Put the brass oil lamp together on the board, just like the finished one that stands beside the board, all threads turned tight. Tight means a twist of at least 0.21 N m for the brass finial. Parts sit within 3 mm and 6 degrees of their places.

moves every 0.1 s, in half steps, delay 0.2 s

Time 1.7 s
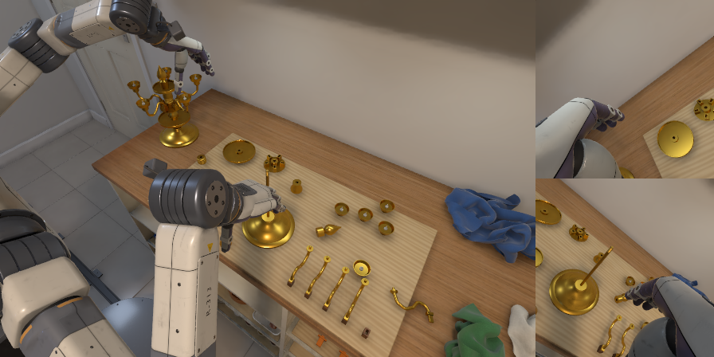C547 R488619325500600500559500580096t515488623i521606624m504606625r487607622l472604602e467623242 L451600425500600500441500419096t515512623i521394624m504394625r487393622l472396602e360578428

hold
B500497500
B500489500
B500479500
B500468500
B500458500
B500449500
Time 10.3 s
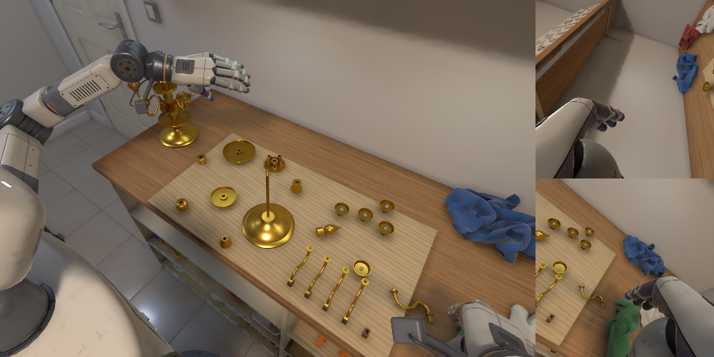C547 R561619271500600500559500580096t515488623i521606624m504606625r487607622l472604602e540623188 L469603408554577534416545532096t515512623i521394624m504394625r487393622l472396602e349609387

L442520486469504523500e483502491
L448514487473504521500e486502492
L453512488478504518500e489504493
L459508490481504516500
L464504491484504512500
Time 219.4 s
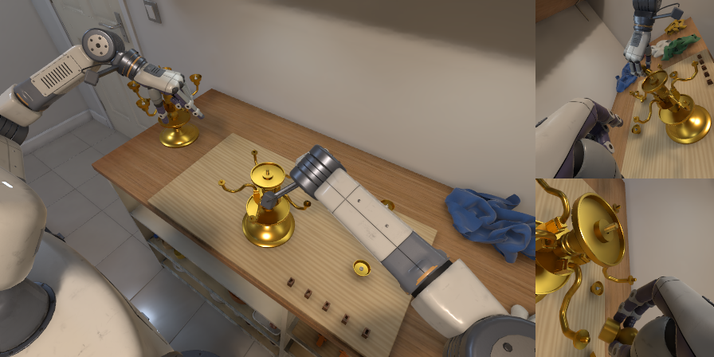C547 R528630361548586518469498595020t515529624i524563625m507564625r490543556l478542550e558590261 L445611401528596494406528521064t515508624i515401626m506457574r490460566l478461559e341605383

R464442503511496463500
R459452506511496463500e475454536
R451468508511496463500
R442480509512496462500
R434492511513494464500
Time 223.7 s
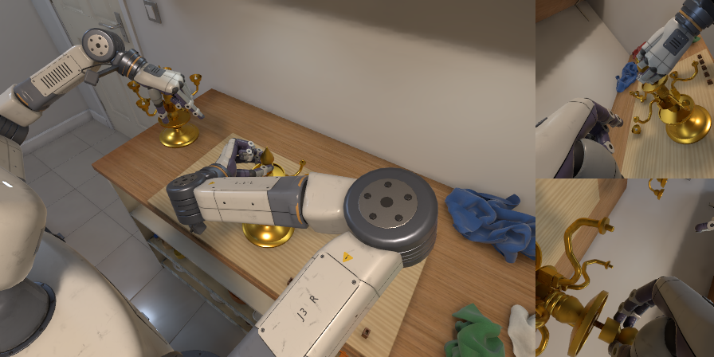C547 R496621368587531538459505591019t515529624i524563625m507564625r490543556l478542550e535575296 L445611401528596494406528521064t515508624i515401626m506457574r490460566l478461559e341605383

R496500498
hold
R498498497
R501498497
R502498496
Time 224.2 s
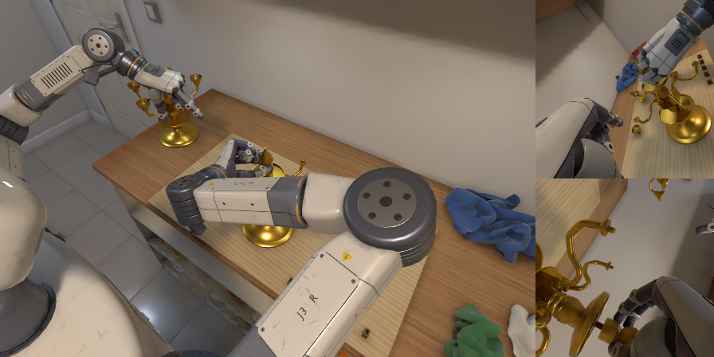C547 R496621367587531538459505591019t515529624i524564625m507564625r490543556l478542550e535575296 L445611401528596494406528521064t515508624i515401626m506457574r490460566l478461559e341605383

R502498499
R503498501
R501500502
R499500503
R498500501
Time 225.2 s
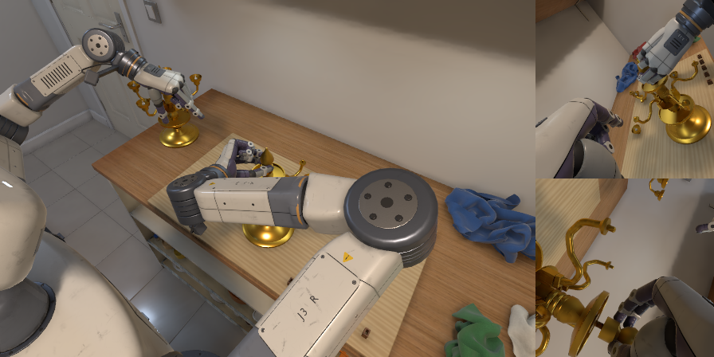C547 R496621367587531538459505591019t516530624i524564626m507564625r490543556l478542550e535575296 L445611401528596494406528521064t515508624i515401626m506457574r490460566l478461559e341605383

R499504498
R500508500
R500508500
R500508500
hold
hold
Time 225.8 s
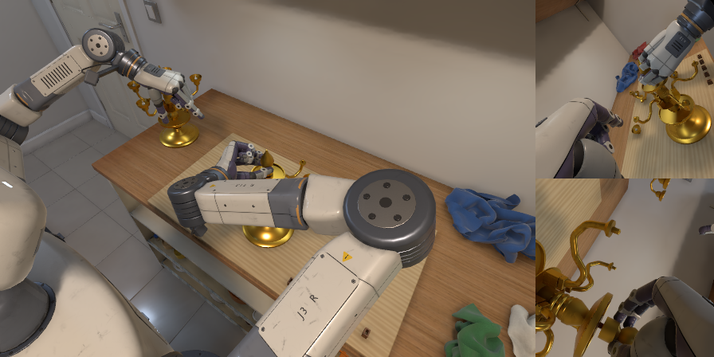C547 R496623367587530538459505591019t516530624i524564625m507564625r490543556l478542550e535576297 L445611401528596494406528521064t515508624i515401626m506457574r490460566l478461559e341605383

Rt501515495i499492497m499494498
Rt500505498i500497499m500498499
Rt500499500i500501500m500501500
Rt500497500i500503500m500503500
Rt500496500i500505500m500505500
Rt500493500i500507500m500507500r500498504l501498502
Rt500495500i500504500m500504500r500499503l500498505
R500500500t500498500r500498506l500499504
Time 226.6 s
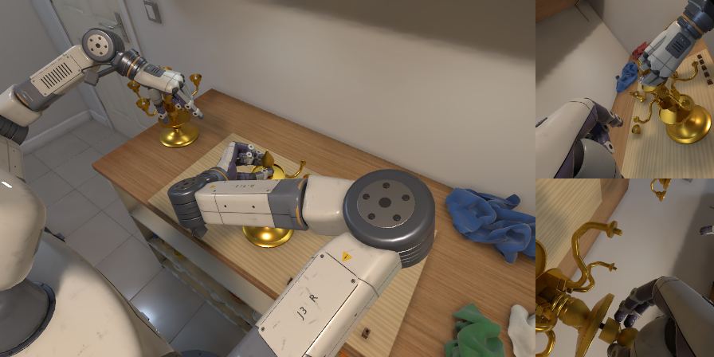C547 R496623367587531538459505591029t515525624i524568625m507568625r490543556l478542550e535576297 L445611400528596494406528521064t515508624i515401626m506457574r490460566l478461559e341605383

Rm499500500r500499504l500499506
Rr500500504
Rr500500502
Rr500500502l501500502
hold
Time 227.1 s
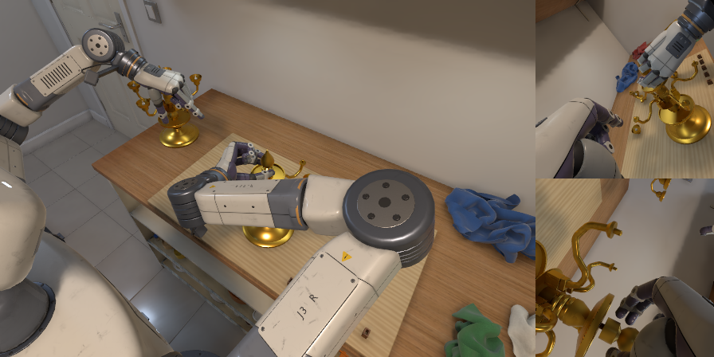C547 R496623367587531538459505591035t515522624i524571625m506571625r490541563l478539558e535576297 L445611400528596494406528521064t515508624i515401626m506457574r490460566l478461559e341605383

Rr500500502
R491496496t500496500i500505500m500505500r500499501 L499500498
R472486489r500499501 L495500496
R459476482498498504500 L492500495
R456468482493492511500 L493500497
R473468486487488517500t500499500
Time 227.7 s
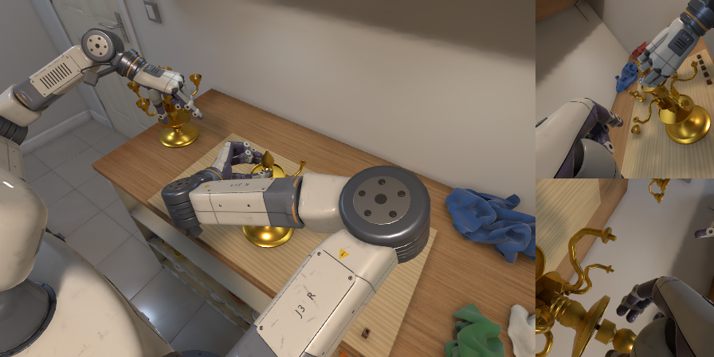C547 R490620365586533538458505591043t515518624i524576625m506576625r490540566l479539560e532575298 L444611400528596494406528521064t515508624i515401626m506457574r490460566l478461559e340605382

R493474492481484523500e534492456
R509480499479482524500
R513482502480482526500
R513482502479482527500
R511482503479482527500
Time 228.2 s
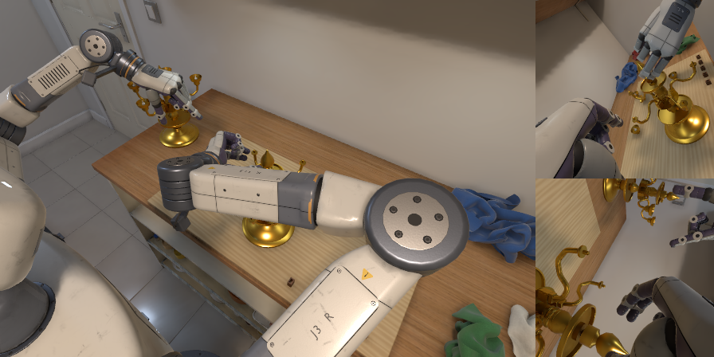C547 R489615364574553542445509583044t515517624i524576625m506576625r490540566l479539560e540574288 L444611400528596494406528521064t515508624i515401626m506457574r490460566l478461559e340605382

R511482503479480524500
R511482503479480524500
R511482503479482527500
R512482504479482527500
R512482504480482526500
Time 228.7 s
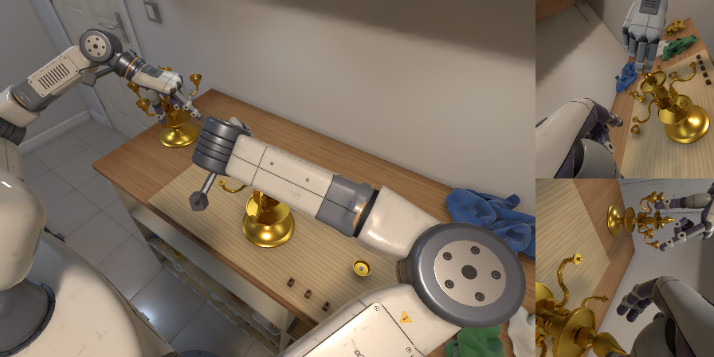C547 R491611364552575541430510571044t515517624i524576625m506576625r490540566l479539560e548579279 L444611400528596494406528521064t515508624i515401626m506457574r490460566l478461559e340605382

R512484504480482526500e511518491
R512484504479482524500e508518498
R512486504478480525500e504520507
R513490506477480523500
R514494508476482522500
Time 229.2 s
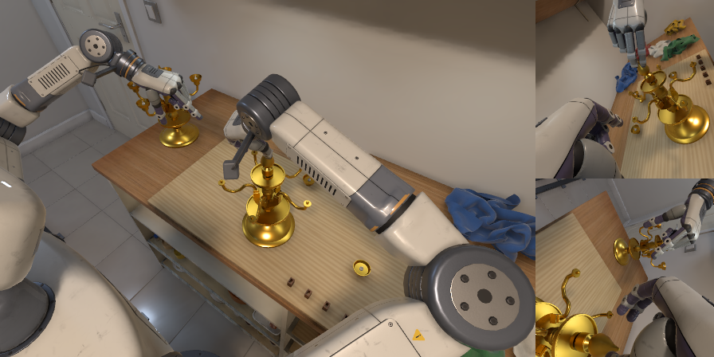C547 R493608365527591532418505557044t515517624i524576625m506576625r490540566l479539560e551584278 L444611400528596494406528521064t515508624i515401626m506457574r490460566l478461559e340605382

R514500508474482518500
R516502507473480516500
R515504505473480516500
R513506506474482515500
R511506507478486511500
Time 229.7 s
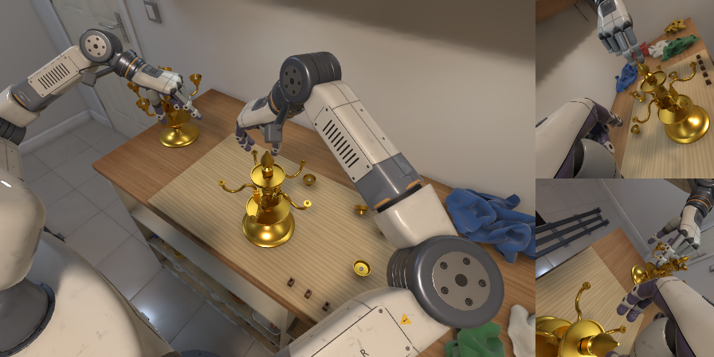C547 R496608366506599511408501539044t515517624i524576625m506576625r490540566l479539560e549589285 L444611400528596494406528521064t515508624i515401626m506457574r490460566l478461559e340605382

R509506507484488508500
R505502504490494503500
hold
R502500499500500500500
hold
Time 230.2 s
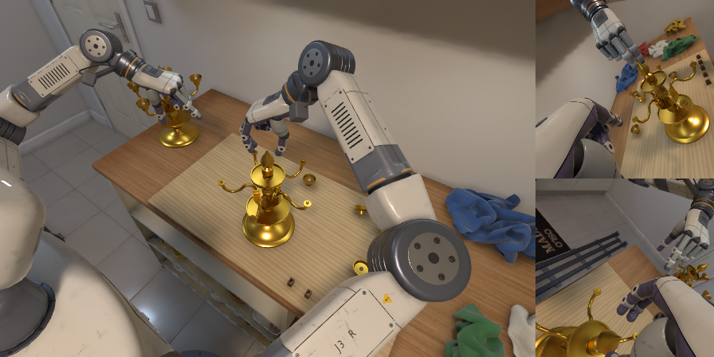C547 R497609367500600500406500533044t515517624i524576625m506576625r490540566l479539560e545591291 L444611400528596494406528521064t515508624i515401626m506457574r490460566l478461559e340605382

hold
R501512502t500501500
R501526502t500506500i499497500m500497500r500500499l500500499
R504536502497500499500t500503500i500496500r499500500e503510498
R504536502t500507499m500496499r500500499
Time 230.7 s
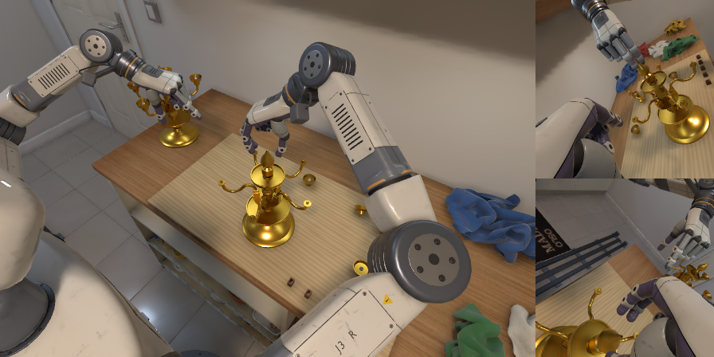C547 R497611367500600501406500533042t515519624i524576625m506576625r490540566l479539560e546592291 L444611400528596494406528521064t515508624i515401626m506457574r490460566l478461559e340605382

R504530502t500500499i501500500m501500500r500500501
R503526501t500499500i499500500m500500501
R503516501i499500500m500500501l500500501
R500506500
hold
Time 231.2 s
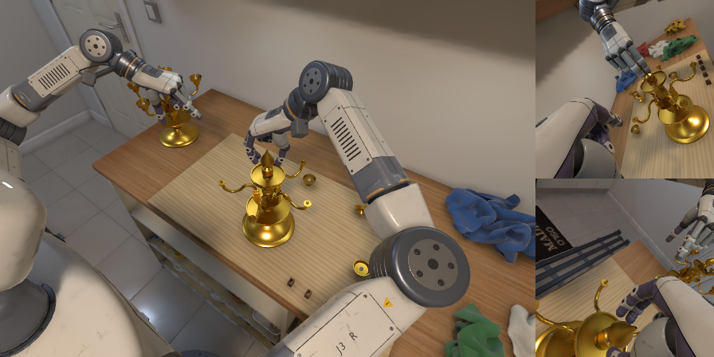C547 R498618367500600500406500533037t515521624i523573625m506573626r490540566l479539559e547595290 L444611400528596494406528521064t515508624i515401626m506457574r490460566l478461559e340605382

Ri501500500
hold
Rt500505500i500495500m500494500
Ri500495500
Ri500495500m500494500
Rt500499500i500498500m500498499
Rt501507499i499497499m500495498r500500499l500500499
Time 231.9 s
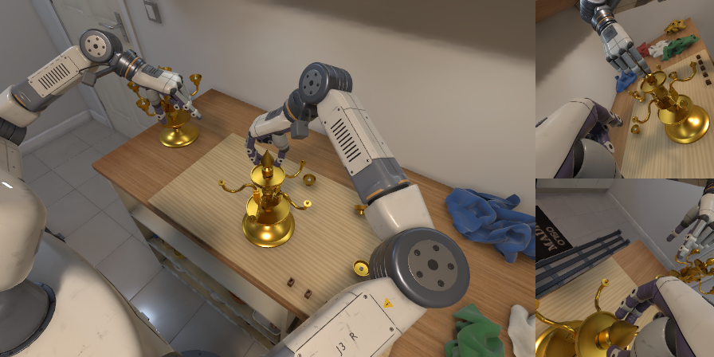C547 R498618367500600500406500533029t515524624i524568625m506568626r490540567l478539560e547595290 L444611400528596494406528521064t515508624i515401626m506457574r490460566l478461559e340605382

Rt501515496i499494498m500492497r500500497l501500497
Rt502520494i499492497m499490496
Ri499492498r500500497l501501497
R500500500500522500500t501515496r500500497l501501497
R500500500500562500500t501512497i499494499m500492497r500500497
R500500500500592500500r500500497l500500498e529466436
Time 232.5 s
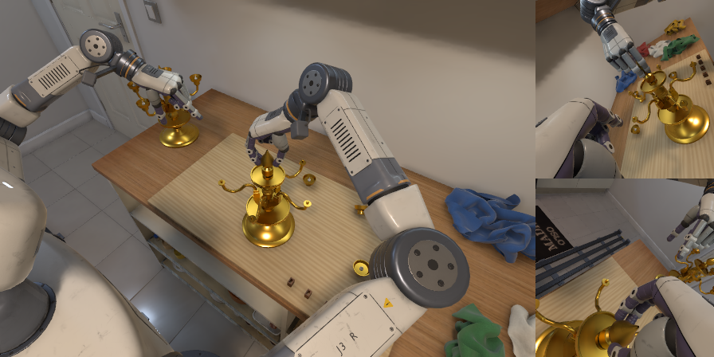C547 R498618367500600500406501534026t515527624i524567625m506568625r490540563l479539556e548595289 L444611400528596494406528521064t515508624i515401626m506457574r490460566l478461559e340605382

R502500499502604499500m500492498r500500497l500500498
R502500499502606499500t501515496i499493498m500491497l500500498
R502500499503604501500t501516496i499492498m500489497r500501498l500501498
R503500501501602502500t501518495i499490498m500488496r500501498e480430486
R503500501500602500500i499491498l500501499
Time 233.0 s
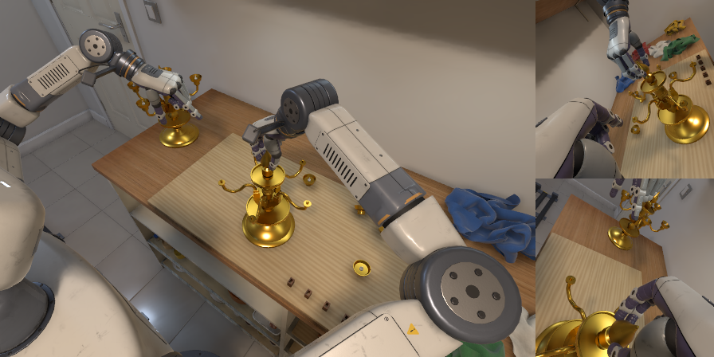C547 R498618367501600499460501592026t515527624i523567625m506568626r490540559l479540553e551583277 L444611400528596494406528521064t515508624i515401626m506457574r490460566l478461559e340605382

R502500499499606498500r500501499l500501499
R502500499499606498500
R502500499499608498500e434442553
R503500498499608498500t500516496m499489496r499501499
R503500498499606498500e423460562
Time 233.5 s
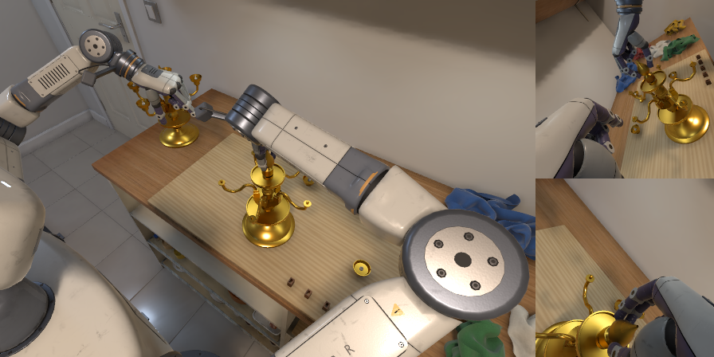C547 R498618367499600500548501588026t516527624i524567625m507568626r490541557l478542551e539567284 L444611400528596494406528521064t515508624i515401626m506457574r490460566l478461559e340605382

R503500498499606498500t500518495r500501499
R502500496499606498500
R501502495499606498500r500501500e416480555
R502502496499604498500e413476545
R500500496500606500500e438510551
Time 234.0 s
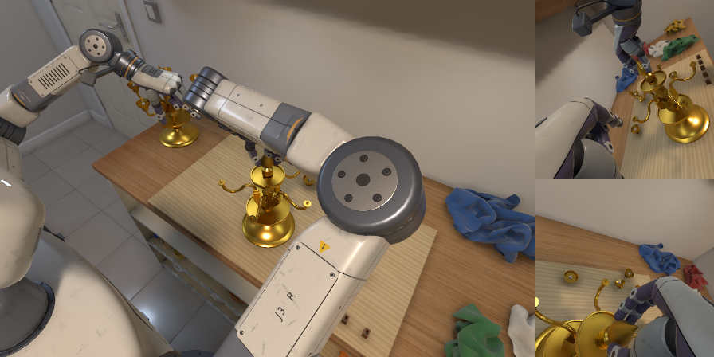C547 R498618368500600500599500513026t516526624i524567625m506567626r490542556l478542551e520561299 L444612400528596494406528521064t515508624i515401626m506457574r490460566l478461559e340605382

R500500496500586500500
R502500496498548501500
R500500496498516501500
hold
Rt499520494
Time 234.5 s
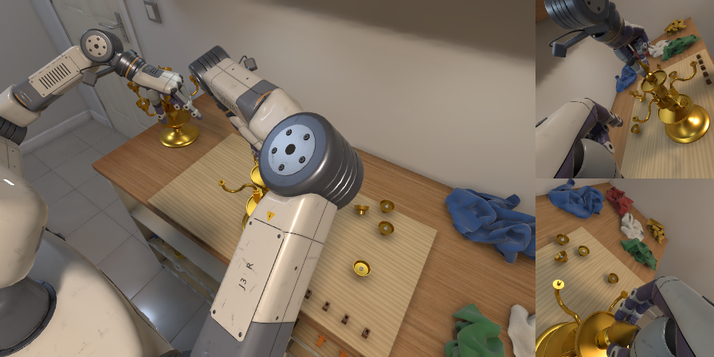C547 R498618368501600500585500448026t516526624i524566625m506567625r490543556l478542551e511563307 L444612400527596494406528521064t515508624i515401626m506457574r490460566l478461559e340605382

R501500497500500500500
hold
hold
hold
Rt499518495i499493498m500492497
